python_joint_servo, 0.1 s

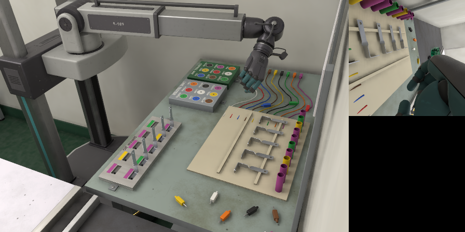R joints -10 88 282 -46 -107 60, 749 -14 922, -52 -21 -83, 36 -93 1, 4, tips 17 31 104, 18 65 105, 6 36 87, -9 32 79, -18 32 70. Torso joints 619. Base. Camera 1014 -976 1517, -41 71 -57, 89 45 -7
arm.servo_j([-0.166, 1.541, 0.282, -0.799, -1.870, 1.048])
arm.gripper.move(0.004)
arm.move_thumb(0.017, 0.031, 0.104)
arm.move_index(0.018, 0.065, 0.105)
arm.move_middle(0.006, 0.036, 0.087)
arm.move_ring(-0.009, 0.032, 0.079)
arm.move_little(-0.018, 0.032, 0.070)
torso.move(0.619)
base.move(0.000, 0.000, 0.000)

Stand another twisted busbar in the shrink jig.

arm.move_index(0.017, 0.065, 0.104)
arm.move_ring(-0.009, 0.031, 0.078)
arm.move_little(-0.017, 0.032, 0.071)
base.move(0.044, 0.006, 0.000)
